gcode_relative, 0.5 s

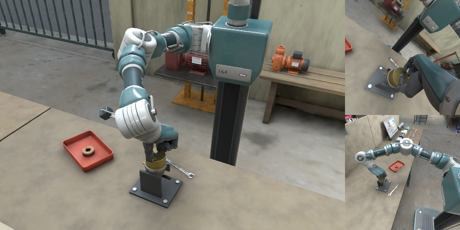R 570 -91 133, -1 1 -100, -100 10 1, 7, tips 17 31 106, 18 63 107, 7 43 73, -10 40 65, -21 39 59. Camera 1126 169 686, -77 -30 -56, -37 93 1

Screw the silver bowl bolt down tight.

G91 G1 X-0.7 Y-0.8 Z0.0 A0.3 B-0.1 C15.1 S6.7
M100 (thumb) -0.1 0.0 1.0
M100 (middle) -1.0 0.2 1.4
